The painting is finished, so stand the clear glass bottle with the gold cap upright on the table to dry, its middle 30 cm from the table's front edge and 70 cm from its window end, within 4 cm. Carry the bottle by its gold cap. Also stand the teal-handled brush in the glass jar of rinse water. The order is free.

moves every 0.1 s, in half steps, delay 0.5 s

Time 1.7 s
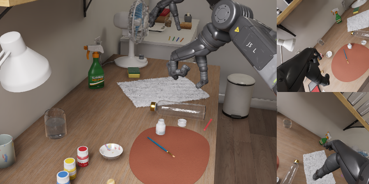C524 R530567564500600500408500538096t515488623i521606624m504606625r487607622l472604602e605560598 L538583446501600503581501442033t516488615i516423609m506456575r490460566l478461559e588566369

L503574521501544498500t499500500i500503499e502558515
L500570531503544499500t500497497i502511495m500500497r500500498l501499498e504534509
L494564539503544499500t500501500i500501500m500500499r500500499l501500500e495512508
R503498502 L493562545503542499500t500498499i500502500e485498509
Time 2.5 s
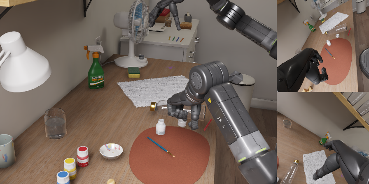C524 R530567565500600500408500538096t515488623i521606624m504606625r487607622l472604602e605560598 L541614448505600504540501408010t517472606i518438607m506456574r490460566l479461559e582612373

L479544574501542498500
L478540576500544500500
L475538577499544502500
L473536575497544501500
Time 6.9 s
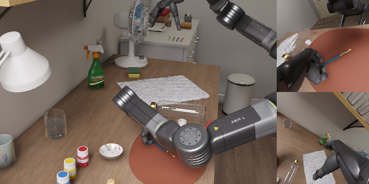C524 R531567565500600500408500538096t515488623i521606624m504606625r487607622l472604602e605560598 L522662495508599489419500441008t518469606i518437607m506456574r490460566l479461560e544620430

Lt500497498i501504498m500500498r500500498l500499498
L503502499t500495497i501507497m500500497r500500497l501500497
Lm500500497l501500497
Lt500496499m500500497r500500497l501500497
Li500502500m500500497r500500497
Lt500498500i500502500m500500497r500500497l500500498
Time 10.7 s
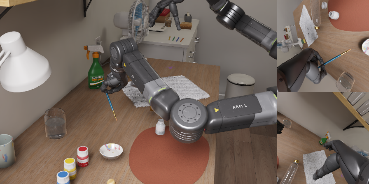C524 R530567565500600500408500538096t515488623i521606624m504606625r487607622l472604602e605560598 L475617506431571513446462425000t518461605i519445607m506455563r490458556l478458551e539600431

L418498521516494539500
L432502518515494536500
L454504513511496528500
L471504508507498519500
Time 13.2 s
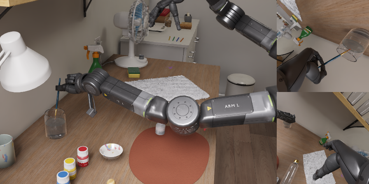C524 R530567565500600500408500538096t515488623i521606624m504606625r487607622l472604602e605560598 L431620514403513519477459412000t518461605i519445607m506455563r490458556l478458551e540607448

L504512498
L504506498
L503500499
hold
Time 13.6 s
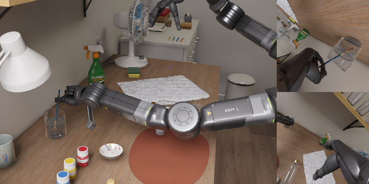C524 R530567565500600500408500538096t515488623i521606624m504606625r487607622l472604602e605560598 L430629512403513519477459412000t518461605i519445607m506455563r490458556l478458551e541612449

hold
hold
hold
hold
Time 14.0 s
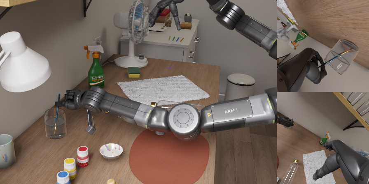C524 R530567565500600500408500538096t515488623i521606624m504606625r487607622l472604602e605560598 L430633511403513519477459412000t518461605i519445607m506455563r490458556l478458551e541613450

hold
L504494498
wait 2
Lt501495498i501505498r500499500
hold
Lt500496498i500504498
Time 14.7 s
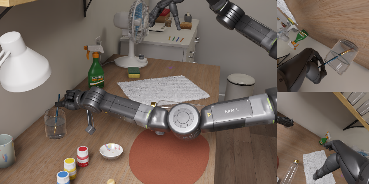C524 R530567565500600500408500538096t515488623i521606624m504606625r487607622l472604602e605560598 L430633511403513519477459412000t518461605i519445607m506455563r490458556l478458551e541613450

Lt500499499i500501499
Lt500501500i500499500r500501500
Lt500502500i500498500
Lt500503500i500497500
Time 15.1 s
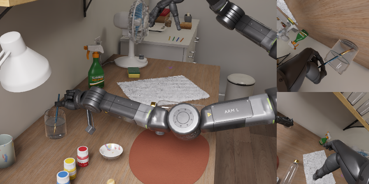C524 R530567565500600500408500538096t515488623i521606624m504606625r487607622l472604602e605560598 L430633511403513519477459412000t518461605i519445607m506455563r490457556l478458551e541613450

Lt500506500i499494500m500501503r500501502l500501502
Lt500506502i499493500m500501507r500503503l500501503
Lt500505501m500502507r500501506l501502506
Lm500500506l500501504
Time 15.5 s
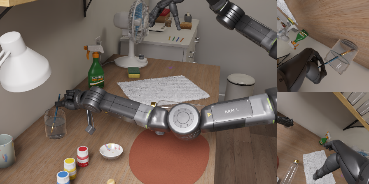C524 R530567565500600500408500538096t515488623i521606624m504606625r487607622l472604602e605560598 L430633511403513519477459412000t518462605i519445607m507455563r490458556l478458551e541613450

Lm500500505r500501503
Lr500500502l500500502
L508496498r500500502
L513494499r500499503
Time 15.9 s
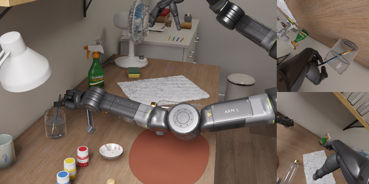C524 R530567565500600500408500538096t515488623i521606624m504606625r487607622l472604602e605560598 L430633511403513519477459412005t518468606i518438607m507457568r490460559l478459553e541613450

L519492496r500500502l500500502
L529488495
L541482491
L554472489l501500501e507516429
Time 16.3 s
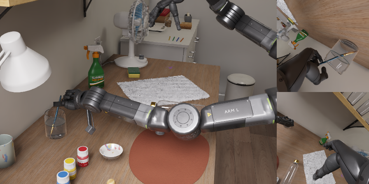C524 R530567565500600500408500538096t515488623i521606624m504606625r487607622l472604602e605560598 L430633511403513519477459412007t518469606i518436607m507457574r490460563l478460557e541613450

L560456488
L559446490
L545450493
R502498501 L529462495
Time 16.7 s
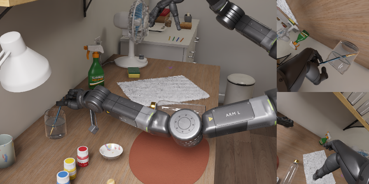C524 R530567565500600500408500538096t515488623i521606624m504606625r487607622l472604602e605560598 L433632511403513519477459412007t518469606i518436607m507457574r490460566l478461559e542615445

L514480497
L506490499
hold
hold
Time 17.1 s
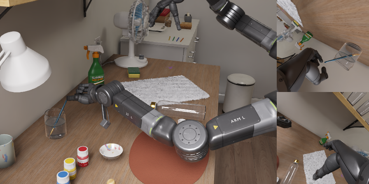C524 R530567565500600500408500538096t515488623i521606624m504606625r487607622l472604602e605560598 L442625509403513519478459412007t518469606i518436607m507457574r490460566l479461560e543617432

hold
hold
L502496504
hold
hold
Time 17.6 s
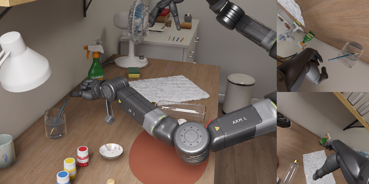C524 R530567565500600500408500538096t515488623i521606624m504606625r487607622l472604602e605560598 L446621508403513519477459412007t518469606i518436607m507457574r490460566l479461560e543617428

hold
Li500500501
Lt500503504i499496506
Lt500514514i497483515
Lt501530518i497468516
Lt500534512i499465508
Lt499528503
Lt497515499
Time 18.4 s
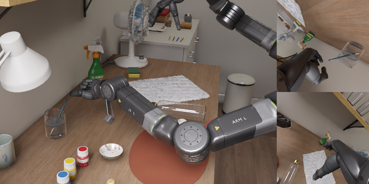C524 R530567565500600500408500538096t515488623i521606624m504606625r487607622l472604602e605560598 L446620508403513519477459412007t518469606i518436608m507457574r490460566l479461560e543617429

Lt497507499i500497500
hold
hold
L513498506499498497500t500494501i500502501
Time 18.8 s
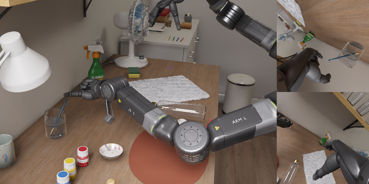C524 R530567565500600500408500538096t515488623i521606624m504606625r487607622l472604602e605560598 L446620508403513519477459412051t518497625i514404625m507457574r490460566l479461560e543617429

L528496516500498493500t500488501i500506501
L552496533501496484500t500484501i500511501
L574494547499494476500t500487500i500513500
L592496561499492468500t500488500i500512500
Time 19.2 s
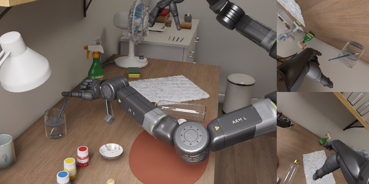C524 R530567565500600500408500538096t515488623i521606624m504606625r487607622l472604602e605560598 L446621508403513519477459412071t515512623i515394624m507457574r490460566l479461560e543617429

L601496565499492464500t500493500i500510500
L605498567499490461500i500506500
L603498566498490458500t500495500i500502500
L600500566498490458500t500489500i500507500m500500498r500499498l500500498
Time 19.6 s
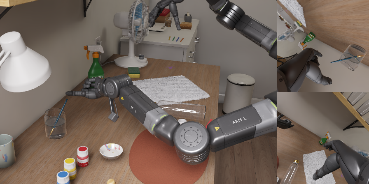C524 R530567565500600500408500538096t515488623i521606624m504606625r487607622l472604602e605560598 L450621511403518518477460411055t515500624i515403626m507457574r490460566l479461560e543617429

L596502561499490457500t500499500i500503500m500500501r499500500l500501500
L589502557499490457500t500503500i499500500m500500501r500500501
L586502555499490457500t500506500i500497500l500500501
L576506551498490458500
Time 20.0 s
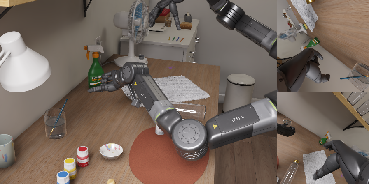C524 R530567565500600500408500538096t515488623i521606624m504606625r487607622l472604602e605560598 L468621522409538513473466410038t515489624i515416625m507457574r490460566l479461560e543618435

L572508546498490458500i500499500
L566510542499490457500
L561510539499490457500
L553512536501490458500
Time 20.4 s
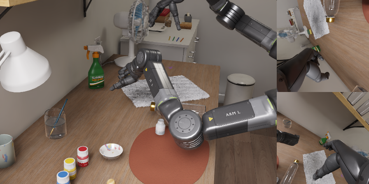C524 R530567565500600500408500538096t515488623i521606624m504606625r487607622l472604602e605560598 L486623534422562506471473408032t515486624i515420625m507457574r490460565l479461560e542616446

L551512532500490460500
L544516528498490458500
L540516526498492458500
L534520522499490457500
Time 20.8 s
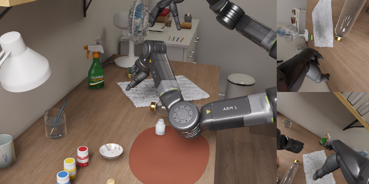C524 R530567565500600500408500538096t515488623i521606624m504606625r487607622l472604602e605560598 L501626543442581501470480407036t515489624i515418625m507457574r490460566l479461560e543614457

L529520518501490458500
L522524514499490457500
L517524511500490460500
L511524505499490461500
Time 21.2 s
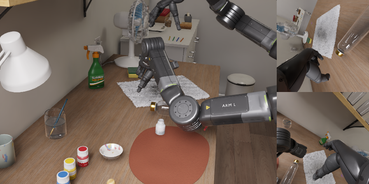C524 R530567565500600500408500538096t515488623i521606624m504606625r487607622l472604602e605560598 L511629550465594498472487405036t515489624i515418625m507457574r490460566l479461560e545614465

L508522503499492464500
L504516500501494472500
L503510499501496484500
L499504497500498493500
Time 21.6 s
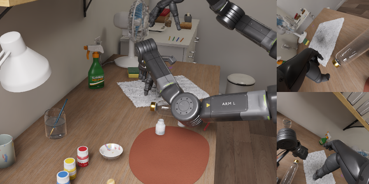C524 R530567565500600500408500538096t515488623i521606624m504606625r487607622l472604602e605560598 L517633554493600496475494403036t515489624i515418625m507457574r490460566l479461560e547614472

hold
hold
hold
hold
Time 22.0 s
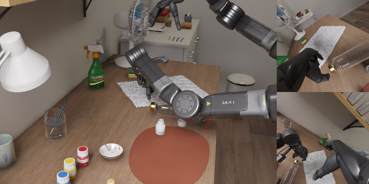C524 R530567565500600500408500538096t515488623i521606624m504606625r487607622l472604602e605560598 L520638555517598496480499402036t515489624i515418625m507457574r490460566l479461560e549613476

hold
L502498497
L502500494
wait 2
L501496498
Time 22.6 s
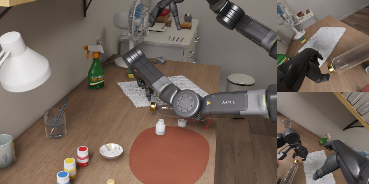C524 R530567565500600500408500538096t515488623i521606624m504606625r487607622l472604602e605560598 L520639555520598496481500402036t515489624i515418625m507457574r490460566l479461560e549613476

hold
L503498499
L507504500
L512514500
L513528499
L512542496
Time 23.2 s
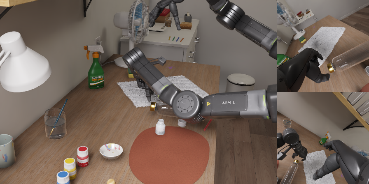C524 R530567565500600500408500538096t515488623i521606624m504606625r487607622l472604602e605560598 L520639554520598496481500402036t515489624i515418625m507457574r490460566l479461560e549613476

L512544496
L509540496
L509530496
L507522497t500497500i500503500
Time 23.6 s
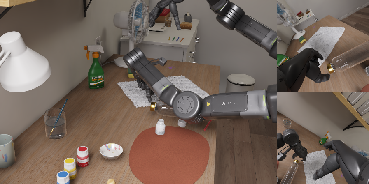C524 R530567565500600500408500538096t515488623i521606624m504606625r487607622l472604602e605560598 L520640555520598496480500402036t515489624i515418625m507457574r490460566l479461560e549614476

L507514497t500495500i500505500
L504506498t500495500i500505500
L502502497t500496500i500505500
Lt500496500i500505500
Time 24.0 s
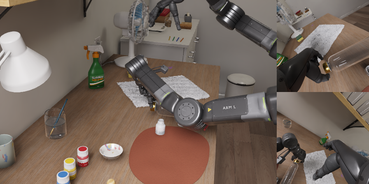C524 R530567565500600500408500538096t515488623i521606624m504606625r487607622l472604602e605560598 L522648554520598496481500402036t515489624i515418625m507457574r490460566l479461560e551620474

L501498498t500496500i500505500
Lt500496500i500505500
Lt500496500i500505500
Lt500501500i500506500
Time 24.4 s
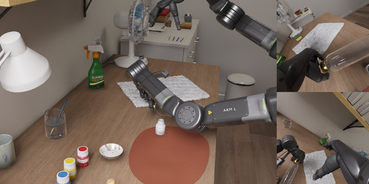C524 R530567565500600500408500538096t515488623i521606624m504606625r487607622l472604602e605560598 L523652554520598496481500402030t515485624i515422625m507457574r490460566l479461560e551622474

Lt500491498i501509498m500500499r500500499l500500499
Lt502474493i504524492m500500497r500500497l500500497
Lt504459485i506536484
Lt504457483i506539482m500500497r500500497l501500497
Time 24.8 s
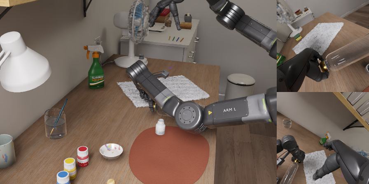C524 R530567565500600500408500538096t515488623i521606624m504606625r487607622l472604602e605560598 L523652554520598496481500402024t515481625i515428626m507457574r490460566l479461560e551622473

Lt504456482i506540481m500500497r500500497l501499497
Lm500500497
Lt505457482m500500497r500500497l500500498
L502492497501500503500m500500497r499500497l500500498
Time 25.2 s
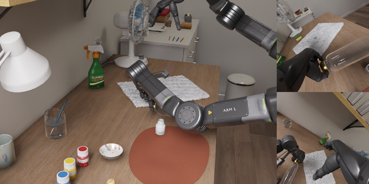C524 R530567565500600500408500538096t515488623i521606624m504606625r487607622l472604602e605560598 L523652554520598496481500402021t515480624i516431625m507457572r491460564l479461558e551622474

L504484498501500506500
L507468497502500511500m500500497r500499498l500499498
L512450496504500519500
L518434495505500525500
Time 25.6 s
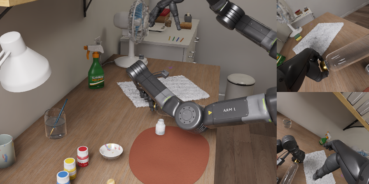C524 R530567565500600500408500538096t515488623i521606624m504606625r487607622l472604602e605560598 L523652554520598496481500402020t515478624i516431625m507457569r491460561l479460555e551622473

L520426494505500529500m500499498r499499499l500499499
L523424493507500530500e485488479
L525424495507500533500
L528426494508500531500m500499499r500499499
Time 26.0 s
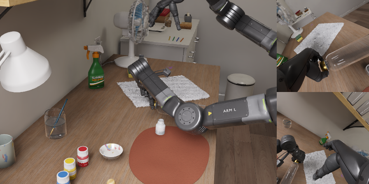C524 R530567565500600500408500538096t515488623i521606624m504606625r487607622l472604602e605560598 L524649554516599497481500402019t515478624i516431625m507457565r490460558l479459552e551622472

L530428493506500532500
L533434493506500532500
L536438492506500532500e483472482
L537442490507500530500e481466478
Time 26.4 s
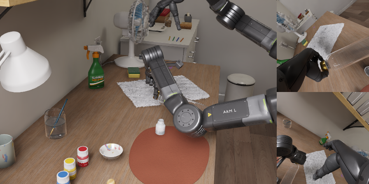C524 R531567565500600500408500538096t515488623i521606624m504606625r487607622l472604602e605560598 L526636553496600500481500402020t515478624i516431625m507456563r490459557l478458551e549622468

L538444489507500530500e482468484
L541452491507500530500
L543458492507500533500
L544462490508500536500
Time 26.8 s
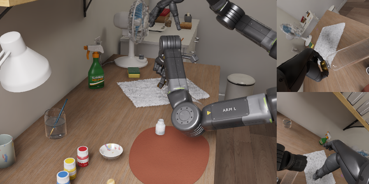C524 R530567565500600500408500538096t515488623i521606624m504606625r487607622l472604602e605560598 L531623553475597505481500402020t515478624i516431625m507455562r490458556l478458551e547620465

L545466489507502540500
L547472490507500540500
L547478490506500542500
L544484490507500540500
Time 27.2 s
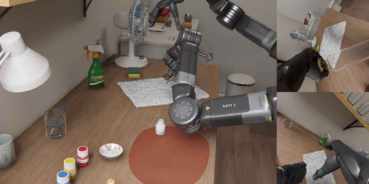C524 R530567565500600500408500538096t515488623i521606624m504606625r487607622l472604602e605560598 L537614551458590508481500402020t515478624i516431625m507455562r490458556l478458551e544614462

L540486490508500543500
L530484491509500541500
L524478489509500541500
L511472486507500540500
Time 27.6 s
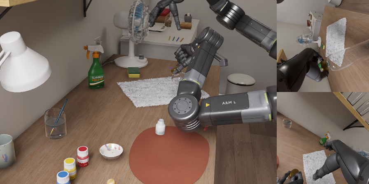C524 R531567565500600500408500538096t515488623i521606624m504606625r487607622l472604602e605560598 L545607550434574513481500402020t515478624i516431625m507455562r490458556l478458551e543612462

L498466480507500540500
L475470472507500538500e489498457
L450480463506500532500e488512430
L426492455505500522500e488516404
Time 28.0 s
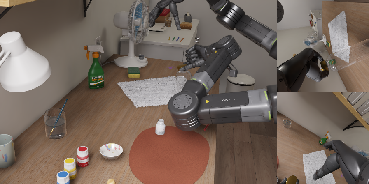C524 R530567565500600500408500538096t515488623i521606624m504606625r487607622l472604602e605560598 L551604549416552516481500402020t516478624i516431625m507455562r490458556l478458551e543611463

L408498451501500513500
L396498448501500506500
L393496448
L401496451
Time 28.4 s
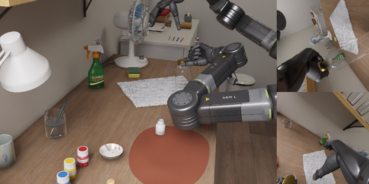C524 R531567565500600500408500538096t515488623i521606624m504606625r487607622l472604602e605560598 L549598545406529518481500402020t516478624i516431625m507455562r490458556l478458551e542608460

L409498456
L425504464
L443510473
L466512483
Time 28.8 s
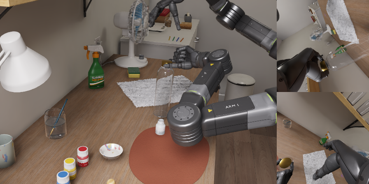C524 R530567565500600500408500538096t515488623i521606624m504606625r487607622l472604602e605560598 L531597536404521518481499402020t516478624i516431625m507455562r490458556l478458551e540610441

L482510491
L495506497
hold
hold
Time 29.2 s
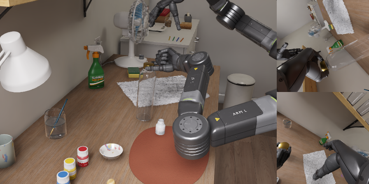C524 R530567565500600500408500538096t515488623i521606624m504606625r487607622l472604602e605560598 L514598528404521519481500402020t516478624i516431625m507455562r490458556l478458551e542609425

hold
hold
hold
hold
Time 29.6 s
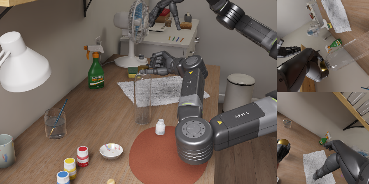C524 R530567565500600500408500538096t515488623i521606624m504606625r487607622l472604602e605560598 L511600527404521519481500402020t516478624i516431625m507455562r490458556l478458551e543610421

L503496502
hold
hold
hold
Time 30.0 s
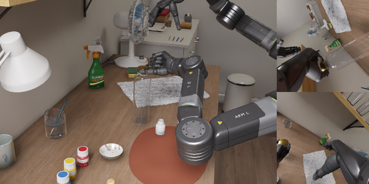C524 R530567565500600500408500538096t515488623i521606624m504606625r487607622l472604602e605560598 L511600527404521519481500402020t516478624i516431625m507455562r490458556l478458551e543610421

hold
hold
hold
hold
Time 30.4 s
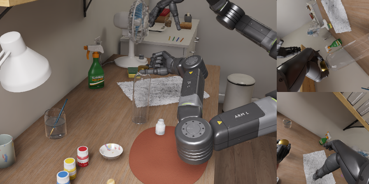C524 R530567565500600500408500538096t515488623i521606624m504606625r487607622l472604602e605560598 L511600527404521519481500402020t516478624i516431625m507455562r490458556l478458551e543610421

hold
hold
hold
hold
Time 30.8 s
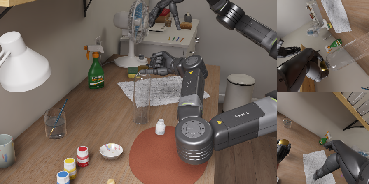C524 R530567565500600500408500538096t515488623i521606624m504606625r487607622l472604602e605560598 L511600527404521519481500402020t516478624i516431625m507455562r490458556l478458551e543610421

hold
hold
L503502499
L503510499
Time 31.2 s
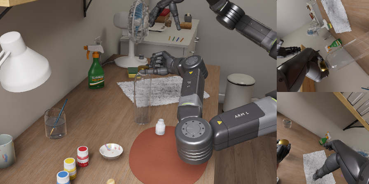C524 R530567565500600500408500538096t515488623i521606624m504606625r487607622l472604602e605560598 L511600527404521519481500402020t516478624i516431625m507455562r490458556l478458551e543610421

L501516498
L501518498
L499514497
L501512498
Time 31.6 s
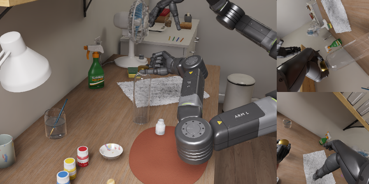C524 R530567565500600500408500538096t515488623i521606624m504606625r487607622l472604602e605560598 L511600527404521519481500402020t516478624i516431625m507455562r490458556l478458551e543610421

L501508498
L503506499
hold
hold
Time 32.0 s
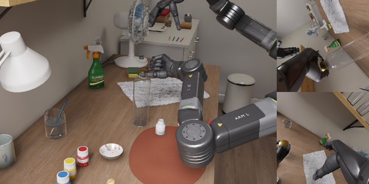C524 R530567565500600500408500538096t515488623i521606624m504606625r487607622l472604602e605560598 L511604527404521519481500402020t516478624i516431625m507455562r490458556l478458551e543612420

hold
Lt503467489i505532488
Lt501488498i501512498
Lt500501500i500499500
